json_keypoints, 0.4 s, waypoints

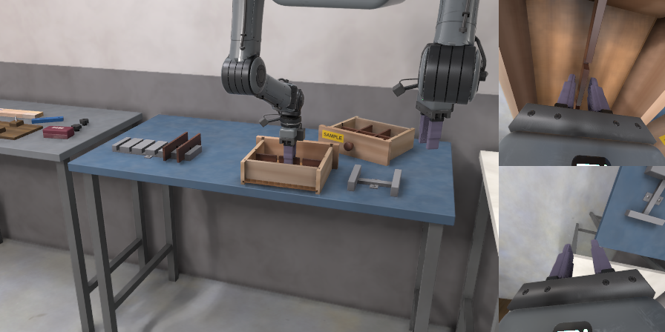R 157 -195 237, 1 0 -100, 79 61 1, 36. L 281 263 49, 0 0 -100, 97 24 0, 26. Base. Camera -1108 -471 654, 78 50 -37, 54 -84 -1
{"right": {"points": [155.9, -195.0, 356.5, 134.5, -212.2, 236.4, 178.8, -177.9, 236.7]}, "left": {"points": [280.5, 263.7, 169.4, 302.9, 268.7, 49.4, 258.2, 257.5, 49.4]}, "base": [0.0, 0.0, 0.000]}

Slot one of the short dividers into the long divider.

{"right": {"points": [155.7, -195.2, 356.7, 134.3, -212.3, 236.5, 178.6, -178.0, 236.8]}, "left": {"points": [284.6, 267.3, 211.4, 306.4, 275.0, 91.4, 262.6, 260.8, 91.4]}, "base": [-0.1, 0.1, 0.000]}
